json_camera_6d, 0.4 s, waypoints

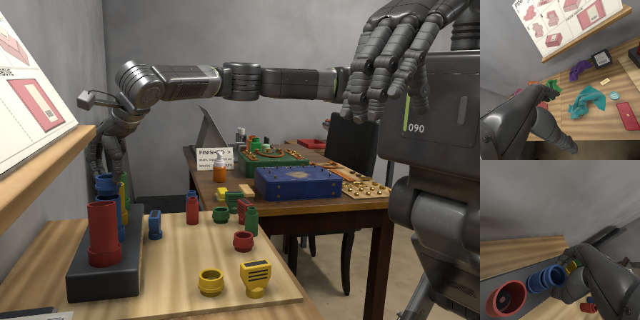R -284 34 786, -1 97 23, -80 -15 59, 40, tips 14 17 124, 24 73 125, 6 73 125, -10 42 56, -22 42 51. L 161 -58 395, -2 97 22, 84 -11 54, 96, tips 15 12 123, 21 -106 124, 4 -106 125, -13 -107 122, -28 -104 102. Base. Camera 434, 2 -97 -22
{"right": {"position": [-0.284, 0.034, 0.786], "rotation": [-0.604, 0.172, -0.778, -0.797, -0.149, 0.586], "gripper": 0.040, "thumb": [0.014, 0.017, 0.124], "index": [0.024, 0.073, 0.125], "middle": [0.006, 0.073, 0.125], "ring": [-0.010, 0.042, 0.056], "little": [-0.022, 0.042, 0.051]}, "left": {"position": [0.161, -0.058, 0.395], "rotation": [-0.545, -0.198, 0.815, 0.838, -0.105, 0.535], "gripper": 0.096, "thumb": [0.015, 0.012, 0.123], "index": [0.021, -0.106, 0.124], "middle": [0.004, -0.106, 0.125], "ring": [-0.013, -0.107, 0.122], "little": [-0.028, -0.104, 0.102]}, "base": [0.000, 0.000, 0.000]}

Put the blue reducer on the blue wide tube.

{"right": {"position": [-0.284, 0.037, 0.786], "rotation": [-0.605, 0.167, -0.778, -0.796, -0.152, 0.586], "gripper": 0.026, "thumb": [0.016, 0.047, 0.116], "index": [0.023, 0.058, 0.122], "middle": [0.006, 0.058, 0.121], "ring": [-0.011, 0.042, 0.056], "little": [-0.021, 0.041, 0.051]}, "left": {"position": [0.162, -0.058, 0.396], "rotation": [-0.545, -0.198, 0.815, 0.838, -0.104, 0.535], "gripper": 0.096, "thumb": [0.015, 0.012, 0.123], "index": [0.021, -0.106, 0.124], "middle": [0.004, -0.106, 0.125], "ring": [-0.013, -0.107, 0.122], "little": [-0.028, -0.104, 0.102]}, "base": [0.000, 0.000, 0.000]}
